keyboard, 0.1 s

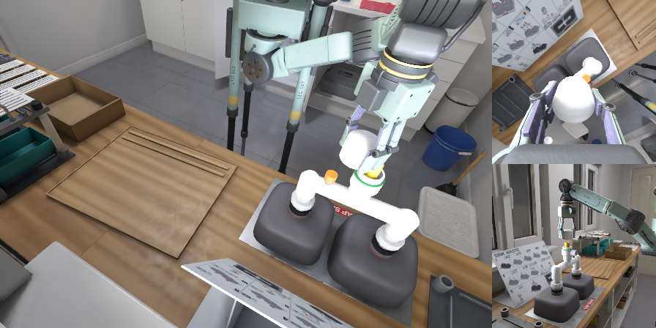R 227 312 352, 0 100 0, -41 0 91, 56. Base. Camera 659, 5 72 69, 100 -7 0

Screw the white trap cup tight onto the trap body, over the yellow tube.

> d5 x10
